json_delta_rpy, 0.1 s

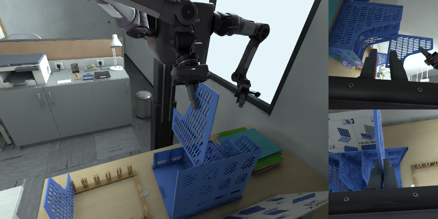R 502 -155 467, 64 -4 -76, -6 -100 0, 2. L 281 311 266, 69 -71 -14, 10 -10 99, 20. Base. Camera 879 -430 728, -78 34 -53, 38 92 4

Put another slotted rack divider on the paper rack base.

{"right": {"position": {"x": 0.5, "y": 0.0, "z": -20.0}, "grip": 0.00}, "left": {"position": {"x": 0.3, "y": -0.1, "z": -0.1}}}
